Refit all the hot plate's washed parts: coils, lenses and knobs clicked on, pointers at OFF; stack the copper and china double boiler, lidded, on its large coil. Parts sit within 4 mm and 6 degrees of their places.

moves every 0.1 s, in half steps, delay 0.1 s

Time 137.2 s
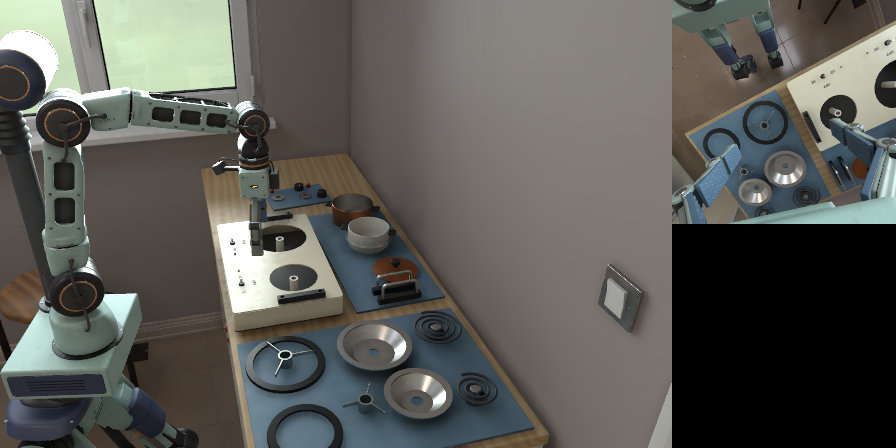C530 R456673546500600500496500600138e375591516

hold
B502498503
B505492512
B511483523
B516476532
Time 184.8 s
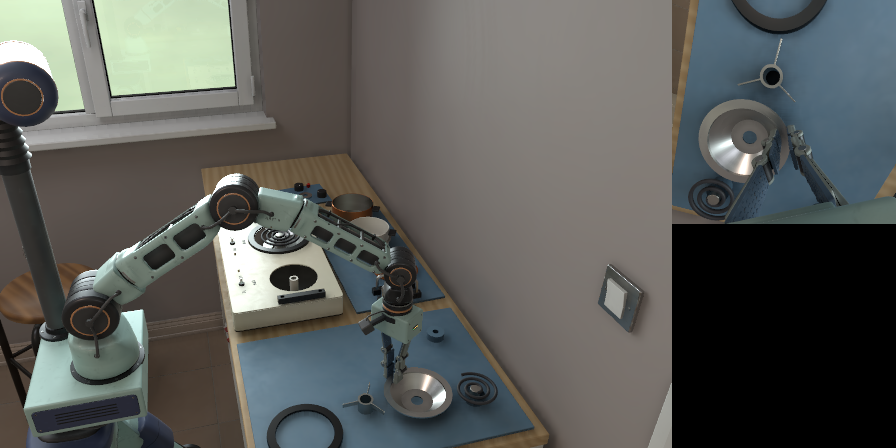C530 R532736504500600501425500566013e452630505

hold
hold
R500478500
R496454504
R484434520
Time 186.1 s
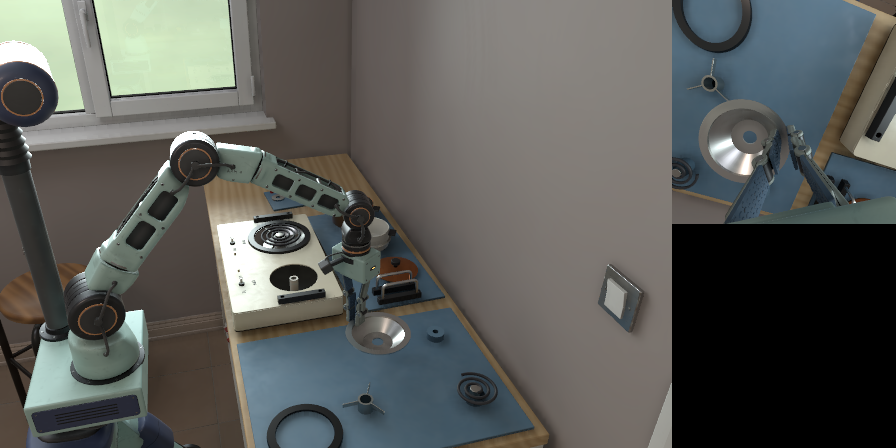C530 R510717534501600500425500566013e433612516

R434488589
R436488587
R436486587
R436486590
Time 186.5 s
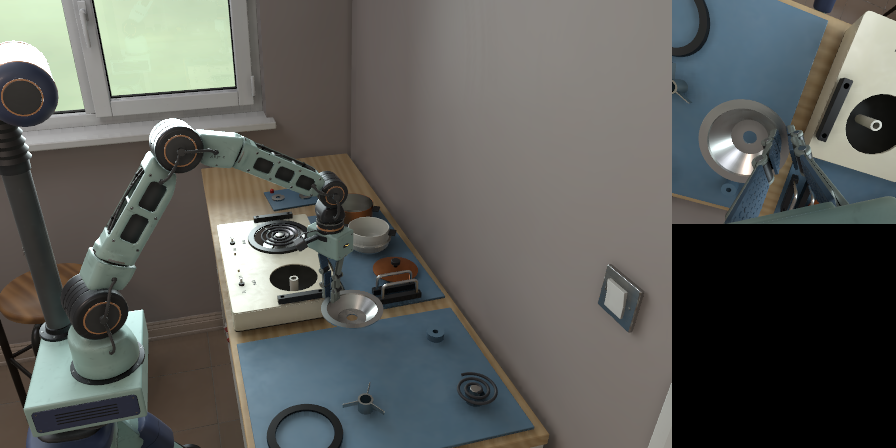C530 R495715554500600500425500567013e423608522

R434488589
R434488589
R436486587
R436486590
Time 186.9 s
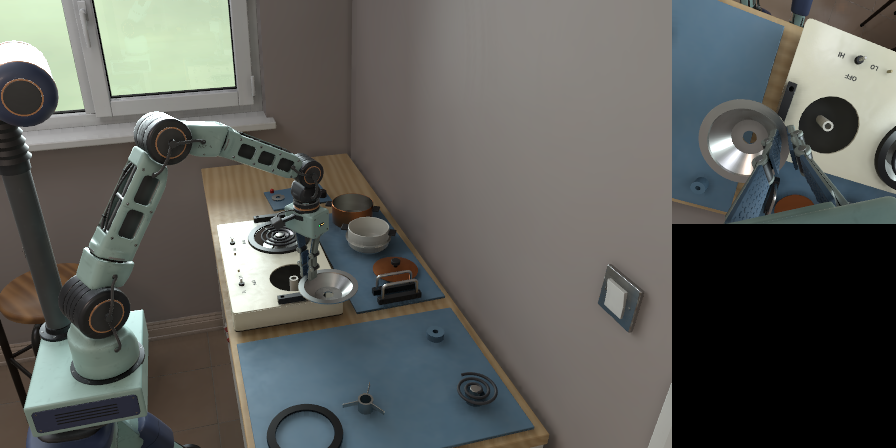C530 R481712573500600500425500566013e416606527

R436488590
R434488589
R437494586
R445516577e482514540
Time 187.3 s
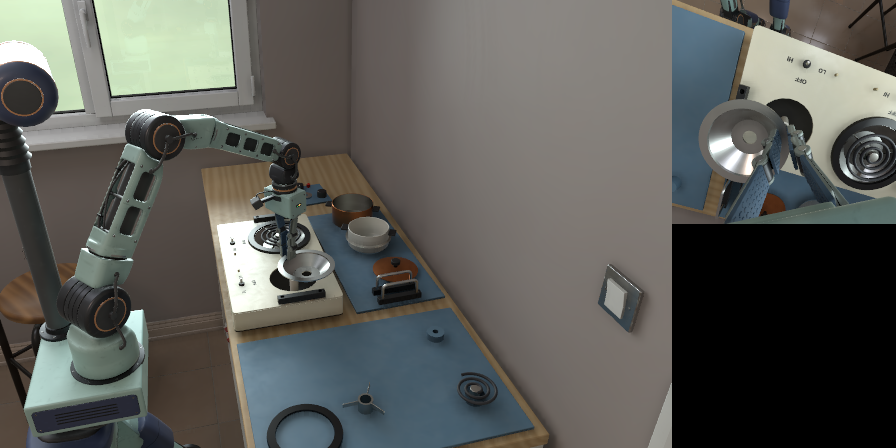C530 R466709593500600500425500567013e410606533

R456542560
R473550535503502500500
R492544512
R500524500
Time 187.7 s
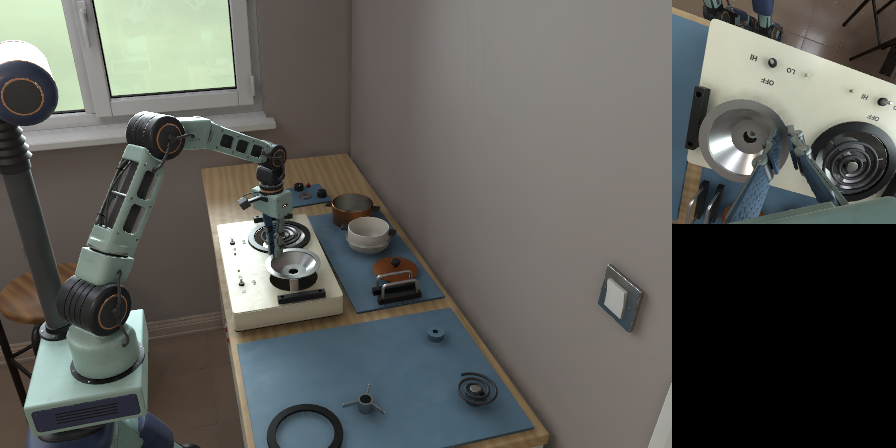C530 R458718604500600501426500567013e408610541

R501508499
hold
hold
R501506499
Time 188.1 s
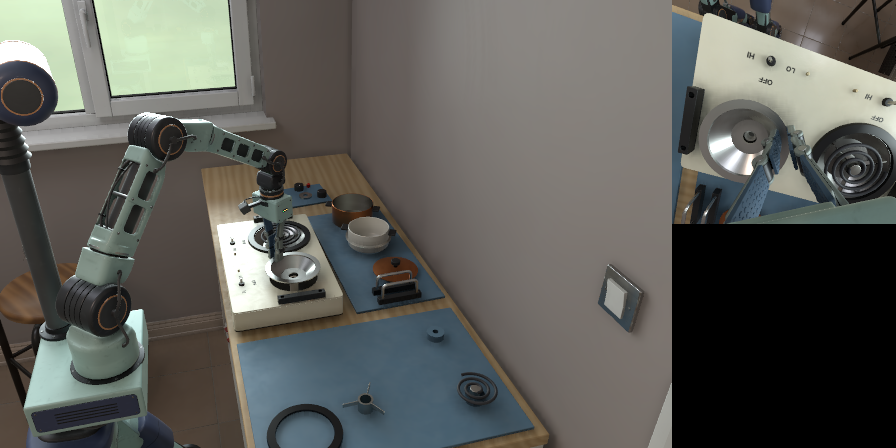C530 R458720603500600501426499567013e409611542

R501514499
R501520499
R500522500
R500524500
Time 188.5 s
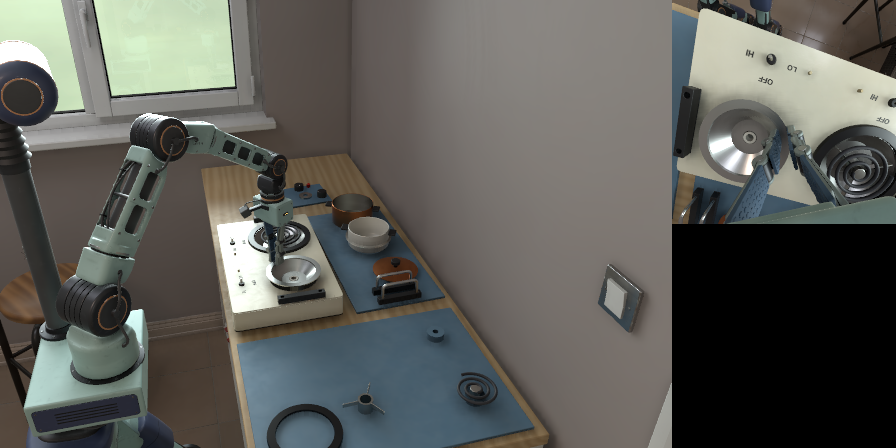C530 R458723603500600501426499567013e409612542

R500524500
R500516500
hold
hold
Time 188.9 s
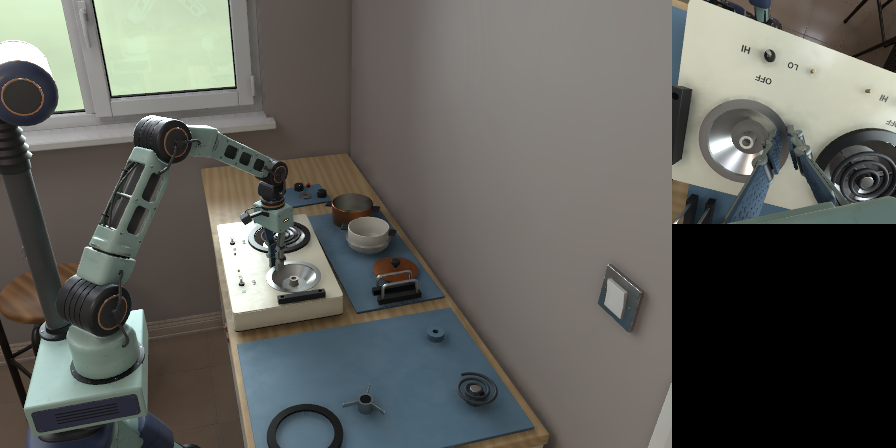C530 R458727603500600501426499567013e410613544

R500500500499500499513
hold
hold
hold
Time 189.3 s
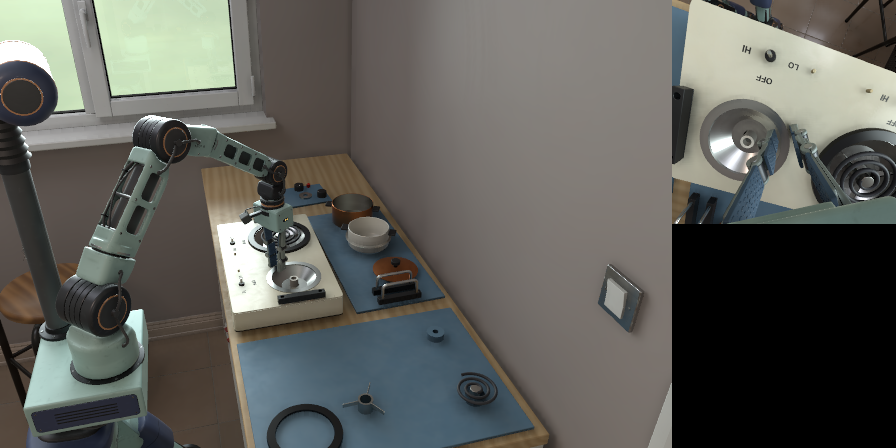C530 R459727603501600501426500567026e410613544

R500498500500500500522
R500480500
R504460493500504500500
R516448468500510500500
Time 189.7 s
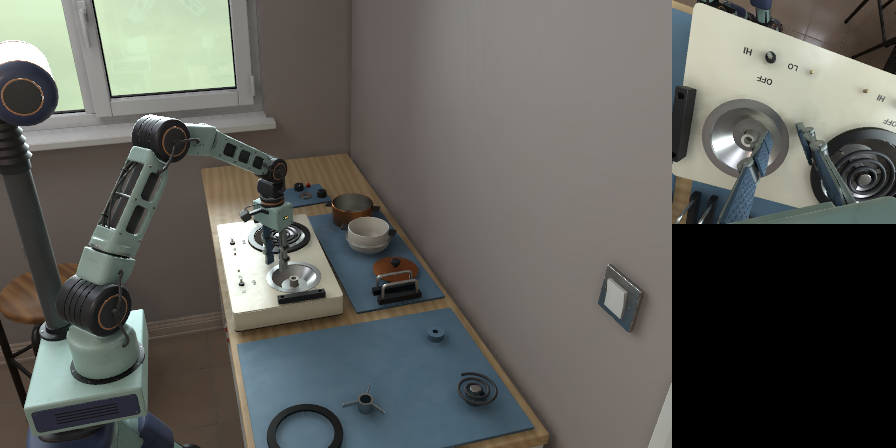C530 R458724603500600501426500567048e410613544

R529452439499512501500
R539472416500514500500
R546496403500514500500
R547508399499512501500
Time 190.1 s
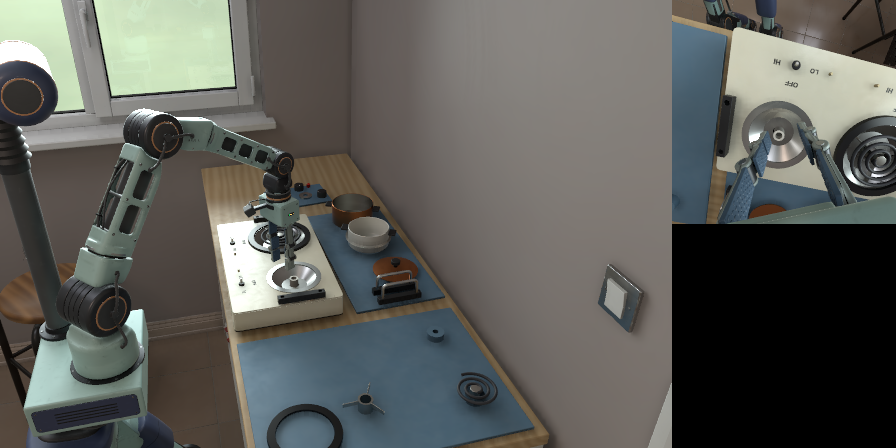C530 R465716589501600501433500574048e409607535

R548508400499512501500
R548508400500512500500
R548506400500512500500
R546508401500512500500
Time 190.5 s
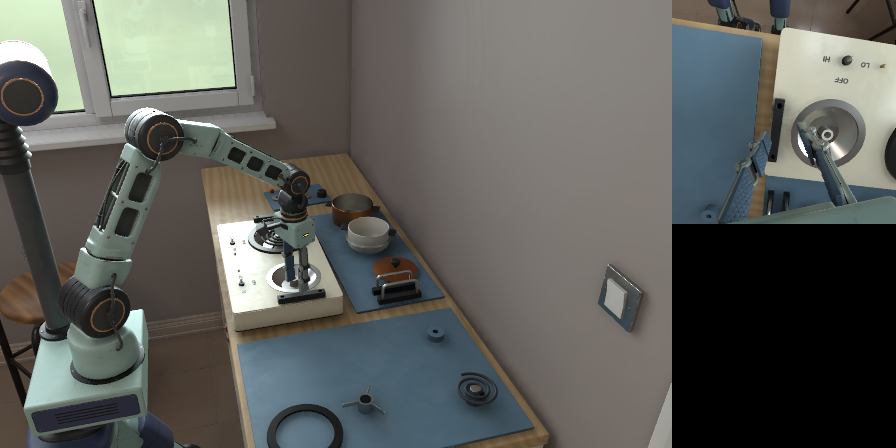C530 R476718567500600501440499580048e412603526

R547508399499512499500e515500478
R548508400497512500500
R547508402497512500500
R550508399499512499500
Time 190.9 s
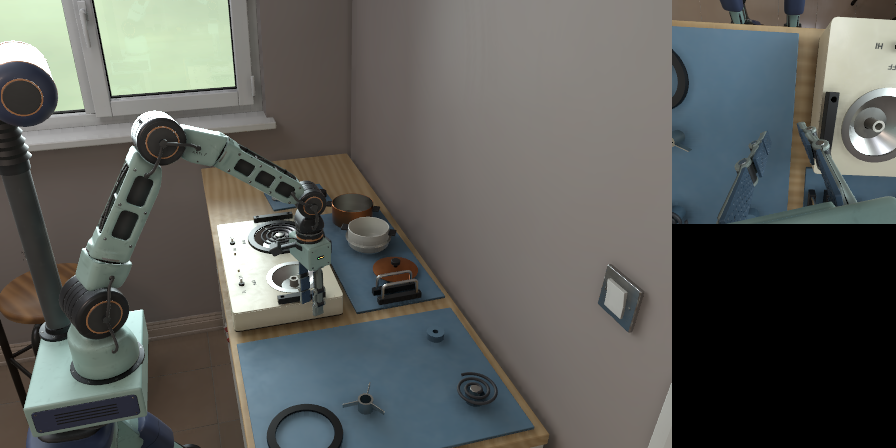C530 R486720545500600501448499585048e416603521

R546508401500512500500
R547508399500512500500
R547508402499512499500
R547508399499512499500
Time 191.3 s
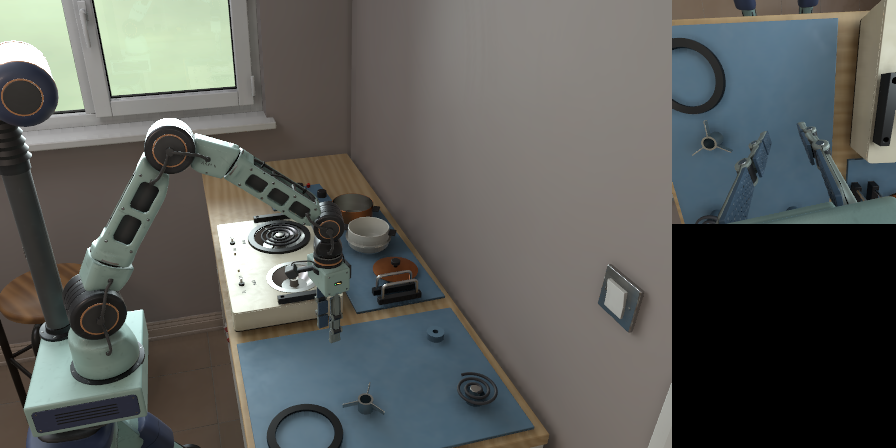C530 R497721523500600501456499590048e422605514

R547508402500512500500
R548508400500512500500
R547510399499512499500
R543520409499512499500
